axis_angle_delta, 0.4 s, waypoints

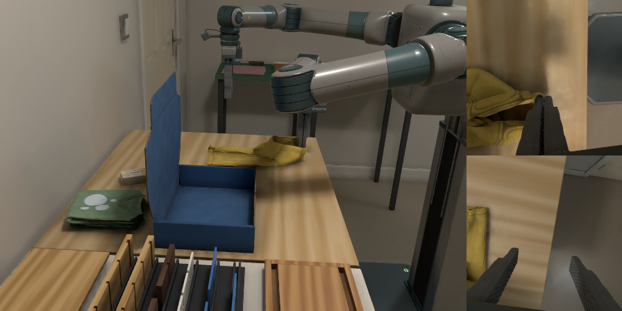R 668 -196 165, 0 0 -100, 0 -100 0, 79. L 416 4 46, -1 0 -100, -100 -9 1, 2. Base. Camera 581 1382 557, 4 -93 -37, -100 -5 3

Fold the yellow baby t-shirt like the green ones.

right position: 0.0 0.0 0.0
left position: -2.3 -0.2 -2.5; rotation: 0.02 -1.00 -0.03 0.7; gripper: 0.1
base: 0.0 0.0 0.0
